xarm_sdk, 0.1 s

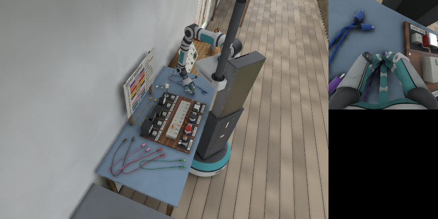R 291 66 822, -70 -18 -69, -2 97 -23, 13, tips 0 -13 147, 13 -4 147, 8 11 147, -8 14 146, -15 -6 147. Base. Camera -788 1059 2196, 55 -35 -76, -49 -87 4
arm.set_servo_cartesian([290.7, 65.6, 821.8, -161.9, -43.2, 168.7])
arm.set_gripper_position(68)
arm.move_thumb(0.0, -13.1, 146.6)
arm.move_index(12.5, -3.8, 147.0)
arm.move_middle(7.9, 11.2, 146.8)
arm.move_ring(-8.4, 13.9, 146.4)
arm.move_little(-14.7, -5.7, 146.6)
base.move(0.0, 0.0, 0.0)

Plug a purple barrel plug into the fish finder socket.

arm.set_servo_cartesian([291.0, 65.7, 821.3, -161.9, -43.2, 168.7])
arm.set_gripper_position(0)
arm.move_thumb(0.0, -7.1, 143.6)
arm.move_index(4.6, -1.8, 142.0)
arm.move_middle(1.9, 3.2, 141.8)
arm.move_ring(-3.4, 3.8, 142.4)
arm.move_little(-4.7, -1.7, 142.6)
base.move(0.1, -0.1, 0.0)
